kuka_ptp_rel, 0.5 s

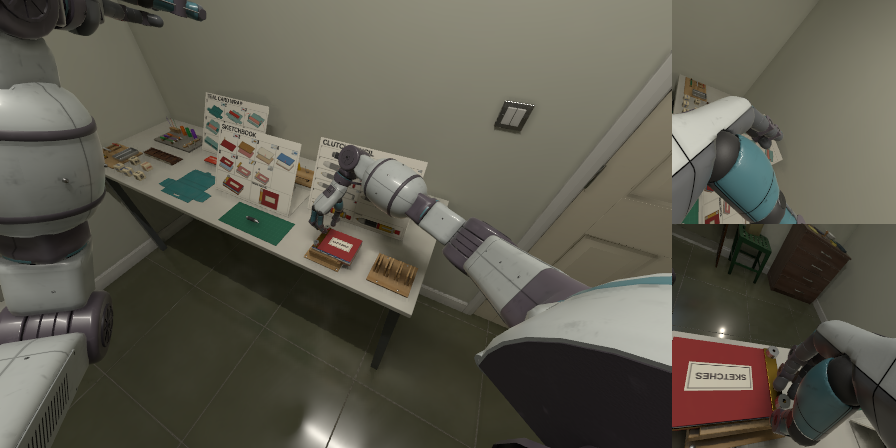R joints 51 33 -38 69 84 -88 -82, 704 -244 82, 2 0 -100, -16 99 0, 22, tips 21 37 153, 33 79 154, 9 79 154. L joints 63 13 -18 118 26 -89 98, 717 18 692, 47 -83 -30, -86 -51 4, 119, tips 21 14 152, 30 -130 154, 6 -130 154. Torso joints 567. Base. Head -22 46. Camera 104 -31 748, 64 -26 -72, -38 -93 0

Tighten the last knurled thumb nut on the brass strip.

R: PTP_REL {A1 8.51, A2 -6.08, A3 -8.77, A4 -12.93, A5 -1.90, A6 -16.55, A7 -32.27}
R: GRIP(21.8)
L: PTP_REL {A1 0.10, A2 -0.10, A3 -0.17, A4 0.06, A5 -0.15, A6 -0.12, A7 0.09}
